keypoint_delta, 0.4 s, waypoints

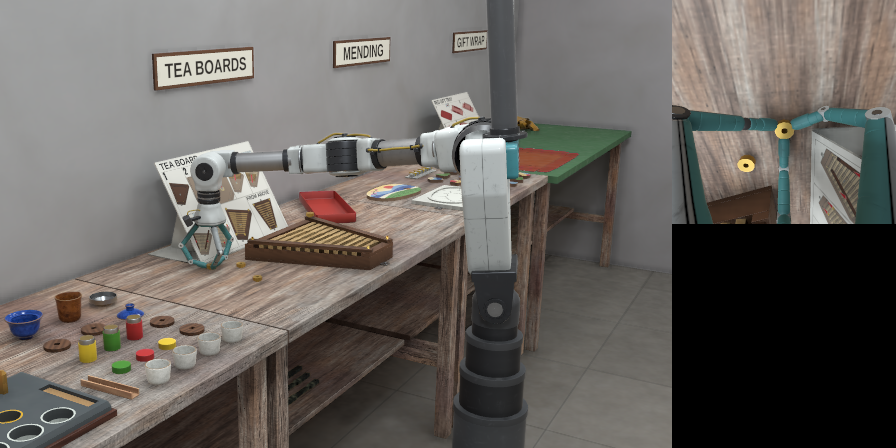R -328 706 2072, 0 100 0, -43 0 90, 19, tips 0 -16 165, 14 8 166, -14 8 166. Base. Camera 687, 0 26 97, 100 -1 0

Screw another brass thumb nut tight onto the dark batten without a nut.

R501467500494499514505499486t500504498i493496496m507497497 B500500500
